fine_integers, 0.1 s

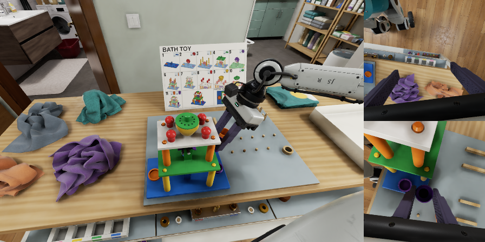R 419 -287 96, 8 37 -93, 99 -17 1, 41. L 330 329 355, 0 0 -100, 0 100 0, 128. Base. Head -24 43. Camera 146 -34 518, 67 -30 -68, -41 -91 0
41895,-28660,9631,-21921,-18529,-4396,4064,32990,32891,35474,5,-31413,11,12800,0,0,0,-4214,7505

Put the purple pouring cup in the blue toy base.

37885,-27431,9986,-22706,-17619,-4492,3064,32986,32910,35453,6,-31417,-1,12800,-3,0,0,-4243,7500
